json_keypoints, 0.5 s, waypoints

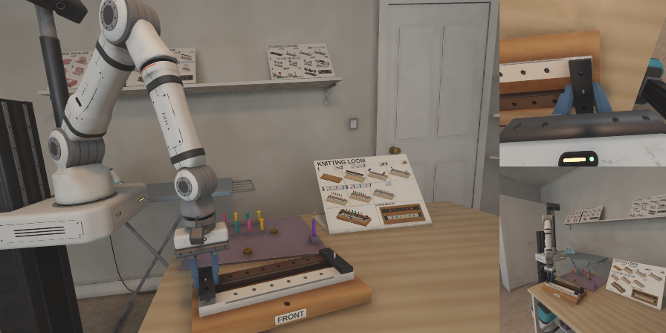R 448 -225 84, 0 -1 -100, -98 -21 0, 31. Base. Camera 550 -695 406, 2 99 -15, 100 -3 -6
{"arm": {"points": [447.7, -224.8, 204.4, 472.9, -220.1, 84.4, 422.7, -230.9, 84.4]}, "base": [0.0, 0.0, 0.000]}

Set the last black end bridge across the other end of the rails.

{"arm": {"points": [447.6, -225.9, 194.7, 457.7, -224.4, 74.7, 438.1, -228.4, 74.7]}, "base": [0.3, 0.0, 0.000]}
